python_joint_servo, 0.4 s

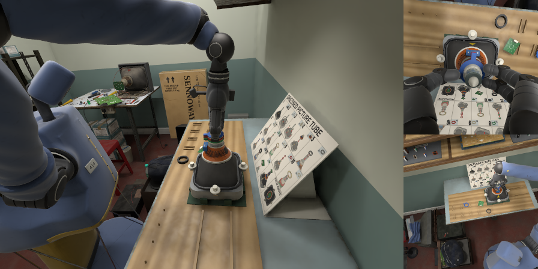R joints 155 29 -137 102 -76 56 72, 668 -239 216, -8 4 -100, 29 96 2, 44, tips 0 -33 159, 15 34 163, -15 34 160. Torso joints 329. Base. Camera 546 -787 522, 12 87 -48, 98 -18 -8
arm.servo_j([2.713, 0.504, -2.387, 1.776, -1.321, 0.981, 1.262])
arm.gripper.move(0.044)
arm.move_thumb(0.000, -0.033, 0.159)
arm.move_index(0.015, 0.034, 0.163)
arm.move_middle(-0.015, 0.034, 0.160)
torso.move(0.329)
base.move(0.000, 0.000, 0.000)

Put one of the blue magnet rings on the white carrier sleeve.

arm.servo_j([2.711, 0.507, -2.385, 1.779, -1.318, 0.976, 1.266])
arm.gripper.move(0.029)
arm.move_thumb(0.000, -0.028, 0.157)
arm.move_index(0.015, 0.032, 0.163)
arm.move_middle(-0.015, 0.028, 0.158)
